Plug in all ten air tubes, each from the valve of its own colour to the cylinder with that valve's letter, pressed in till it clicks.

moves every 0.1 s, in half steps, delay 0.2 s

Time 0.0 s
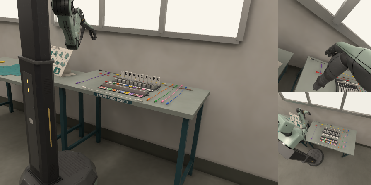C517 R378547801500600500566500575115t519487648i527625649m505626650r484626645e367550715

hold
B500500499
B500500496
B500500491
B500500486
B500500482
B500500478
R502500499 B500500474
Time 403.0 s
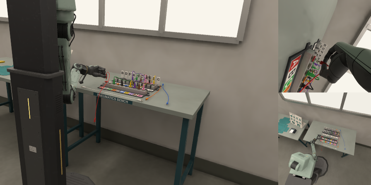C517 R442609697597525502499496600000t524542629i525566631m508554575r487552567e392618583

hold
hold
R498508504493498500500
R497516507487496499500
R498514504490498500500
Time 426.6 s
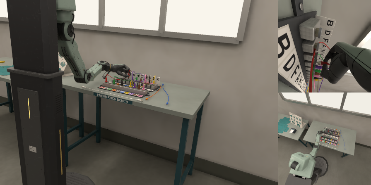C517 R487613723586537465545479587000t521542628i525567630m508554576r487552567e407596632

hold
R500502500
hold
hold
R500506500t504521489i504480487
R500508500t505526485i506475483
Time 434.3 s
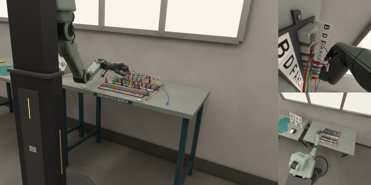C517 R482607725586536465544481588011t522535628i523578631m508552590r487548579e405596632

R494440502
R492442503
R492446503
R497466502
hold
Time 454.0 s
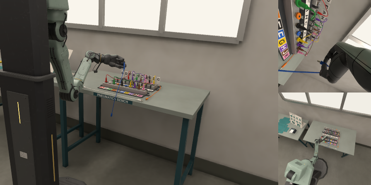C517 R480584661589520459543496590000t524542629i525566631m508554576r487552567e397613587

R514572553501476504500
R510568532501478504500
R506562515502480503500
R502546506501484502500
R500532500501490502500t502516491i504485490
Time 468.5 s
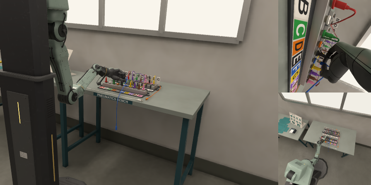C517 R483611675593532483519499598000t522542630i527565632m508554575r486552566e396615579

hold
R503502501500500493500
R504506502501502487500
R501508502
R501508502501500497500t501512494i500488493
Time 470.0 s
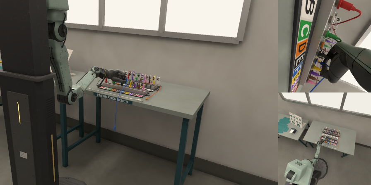C517 R483612675595527482520496598000t521542630i524566633m508554576r487552567e396616578

R506504501
R505504504
R502502506
R499502506
R497504502
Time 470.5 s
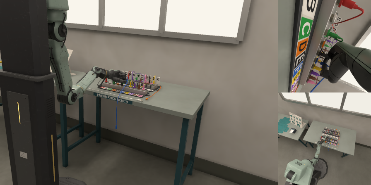C517 R484613676595527482519497598000t521542630i524566633m508554576r487552567e396616578

R496504498
R496504498
R497504499
hold
hold
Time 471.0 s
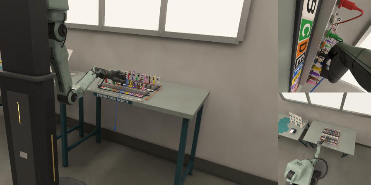C517 R484613676595527482520496598000t521542630i524566633m508554576r487552567e396616578

hold
hold
hold
R498506501t504523486i505478484
R498508501t504525485i505476483
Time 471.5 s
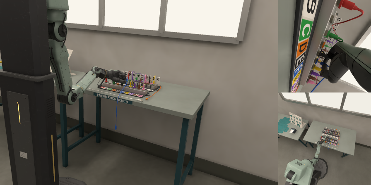C517 R484613676595527482520496598000t521542630i524566633m508554576r487552567e396616578

Ri506476482
hold
Rt504525484
hold
hold
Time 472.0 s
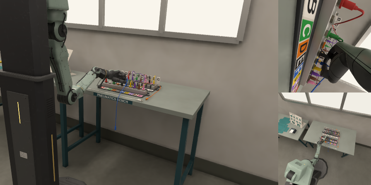C517 R484613676594527482520496598000t521543630i524566633m508554576r487552567e396616578

hold
hold
hold
R497510499t505529481i507472478
R497514499t506530480i507472477
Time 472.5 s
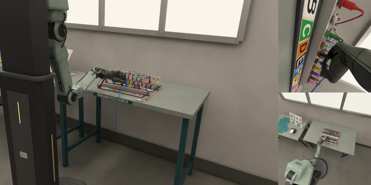C517 R484613676594527482520496598000t521543630i524566633m508554576r487552567e396616578

R498516501
R498520501i507471477
R497522499m500500499
R497522499
R497520499
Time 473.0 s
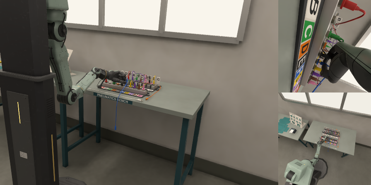C517 R484615676594528482520496598000t521543630i525566633m508555576r487552567e396616578

hold
hold
hold
hold
R498510501
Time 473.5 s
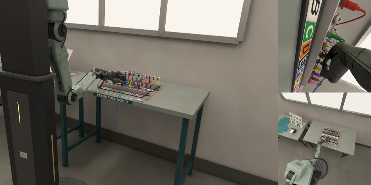C517 R484615676594528482520496598000t521543630i525566633m508555576r487552567e396616578

R498504501t506529481i507472478
R498502501t504522486i505480484m500499502r500499503
Rt502508494i501496493m500498509r500499506
Rt501497499i499508498m499500509r500496509
Rt501495499i499509498m499499510r500497508
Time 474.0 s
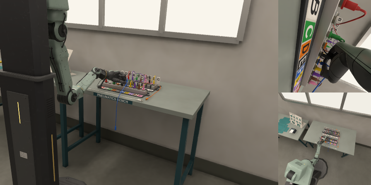C517 R484615676594528482520497598000t522543629i524566632m508553579r487551570e396616578

Rt500494501i499509500m500500508r500499506
R498504501t500496500i500504500m500499507
Rt500499500
R500502500i500499500r500500501
R502496499508502502500
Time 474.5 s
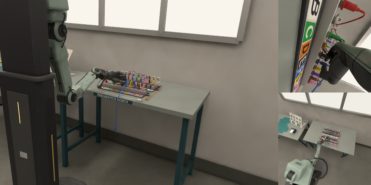C517 R483615676595527482519496598007t522537628i524576630m508552592r487548579e396616577

R506488498519506506500
R509484496523508509500i500499500m500501500
R508482494522506507500m500500499
R505490497513504505500m500500498
Rm500500498
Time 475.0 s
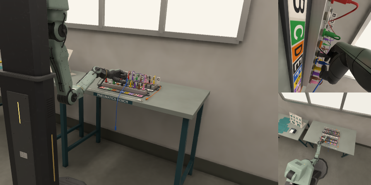C517 R485612675592536483524482595007t522538628i524575630m508552592r487548580e396616577

hold
R500500500i500499500
Rt500504500i500495500
hold
Rt500504500i501495500
Rt500503500i501495500
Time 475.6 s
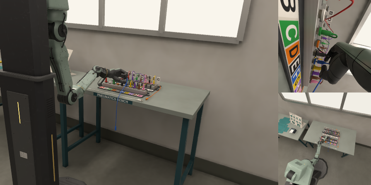C517 R485612675591537483525481595003t522540629i524572631m508552590r487548580e396616578

Ri501495500
Rt500498500i499500500
Rt501505496i501494496m500500498r500500498
Rt502513493i503488492m500499496r500500496
Rt503519490i504483489
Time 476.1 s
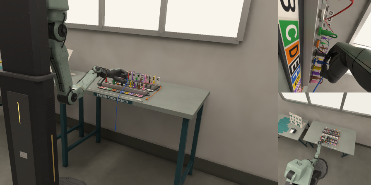C517 R485612675591537483525481595000t522542628i525567630m508552589r487548579e396616578

Rt503519490i503482489m500500496r500500496
R500506500t503519489i502481488m500500496r500500497
R499510498t503518491i503483490m500500496r500500497
R499514498m500500496r500501497
R499516498t504519490i504481489m500500496r500501497
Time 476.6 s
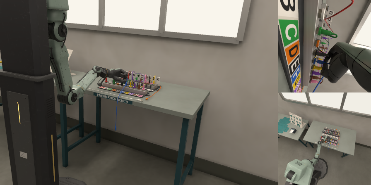C517 R485612675591537483525481595000t521546626i525564629m508552583r487548574e396616577

R502520499t505519489i504480488m500500496r500501497
R502524499r500501497
R501528497t505519489m500501498
R501530497
R501534497m500502498r500502499
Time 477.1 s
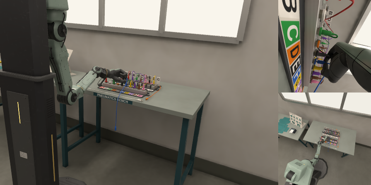C517 R485612675592537484525479595000t520547626i525565630m508552578r487550569e396616577

R501536494
R501540494
R501538497
hold
R499536496
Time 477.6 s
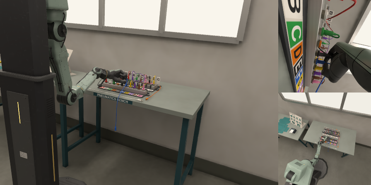C517 R485614674592537484525479594000t520547626i525566630m508554576r487552568e396616577

hold
hold
R499520496
R499506496
R499504496t505512493i503486491m500499503r500499502
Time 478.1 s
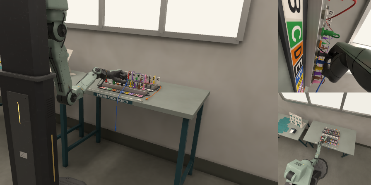C517 R485614674591537484525478594000t520548626i525566630m508554576r487552568e396616577

R498504497t503499499i501500497m500498509r500499506
Rt502490502i499510500r500496509
Rt501488502i498511501m500500507r500497508
Rt501488503i498510502m500500507r500499506
Rt500495501i499504501r500500503
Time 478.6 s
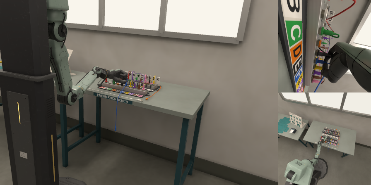C517 R485614674591537483526481595000t522542627i525572629m508552584r487549575e396616576

Rt500499500i500500499m500500503
Ri500500499
R491496501
R482492502
R476482504
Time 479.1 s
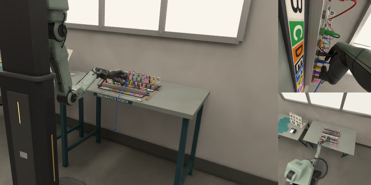C517 R485614674591537483525481595011t522535629i523578630m508552590r487548579e396616576

R472474505
R466470506
R460468508
R456466510
R460468508
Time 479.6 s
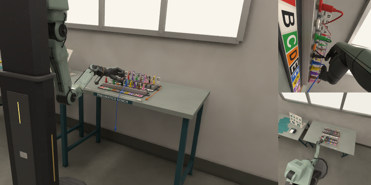C517 R477607675591537483525481595011t522535629i523578630m508552590r487548579e394616578

R476482504
hold
R500500500
hold
R499500498t500498500i500502500
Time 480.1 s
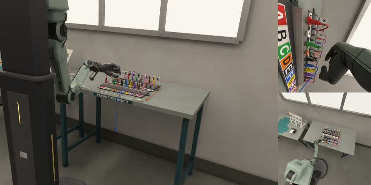C517 R470602677591537483525481595011t522535629i523578630m508552590r487548579e393616579

R492502484499506498500
R484506465496510498500t500498500
R476510451495516496500
R471512440495520496500
R463514428493522497500
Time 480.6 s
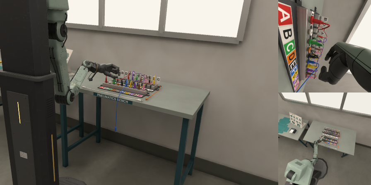C517 R466603668590534474534483593014t522533629i523580630m508552590r487548579e391616576

R457520418493522497500
R451528410492522496500
R448534402492524496500
R447546401493522497500
R452562404493520500500
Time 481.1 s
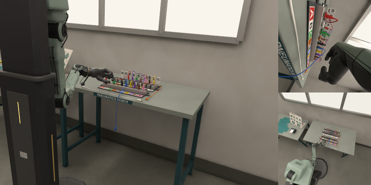C517 R452610643584529455551486585014t522533629i523580630m508552590r487548579e388618561

R458580413493518500500
R466594424493516500500
R477608441493514500500
R488618457496512501500
R501624473498508504500
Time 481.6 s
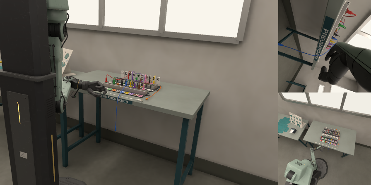C517 R443632623578526443561490579014t522533629i523580630m508552590r487548579e389618545

R514624485499506506500
R526622499500504507500
R533614514503502508500
R542596530504500509500
R546574543504500509500
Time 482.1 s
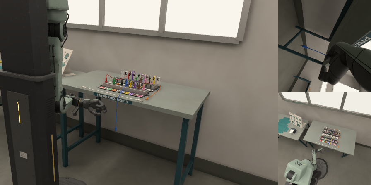C517 R449669620573528438566493575014t522533629i523580630m508552590r487548579e388618550

R545552552507502510500
R540536552508502509500
R531524542507500507500
R521516531
R513510520502500503500
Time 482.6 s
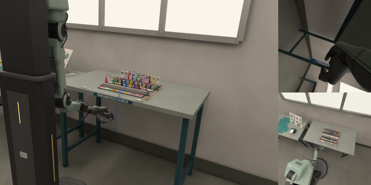C517 R459681632570535438568494573014t522533629i523580630m508552590r487548579e389618568

R508506512502500503500
hold
hold
hold
R507514496
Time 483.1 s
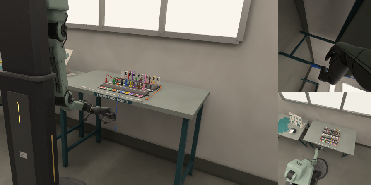C517 R461682635569537438568495573014t522533629i523580630m508552590r487548579e390617572

R514526488498500501500
R517528486
R517528489
R517530489501498502500
R515528487499498503500t500501500i500499500
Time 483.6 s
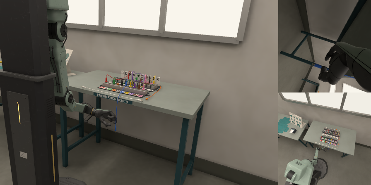C517 R464688632569537438568495573014t522533629i523580630m508552590r487548579e391617574

R516518484t500503499i500498499m500500499
R517506486t500501500i500499500m500501500
R516502484
R516502484m500500501
R517502486
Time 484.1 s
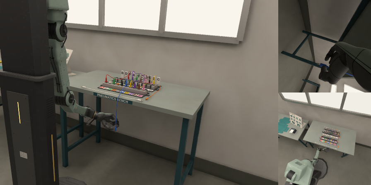C517 R469693628569538438567497574012t522534628i523579630m508553589r487548579e392617573

R515500487t500499500
R510500490
hold
hold
Rt500501500i500499500
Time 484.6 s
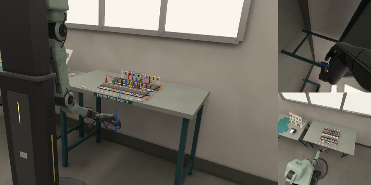C517 R472693625569538439567496574013t522534628i523579630m508552590r487548579e392617571

Rt500502500i500498500m500500499
Rt501507498i501494498m500500496r500501497
Rt500502500i500498500m500500499r500500501
Rt500503501i500496501m500500501r500500501
Rt500501501i500497501
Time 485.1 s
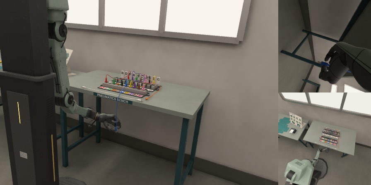C517 R472693625569538439567496574007t522538628i524575629m508552587r487549578e392617571

Ri501496500
Rt500502500i501495500
Rt500503500i501495500
Rt500503500i500495500
Rt500500499i500499499
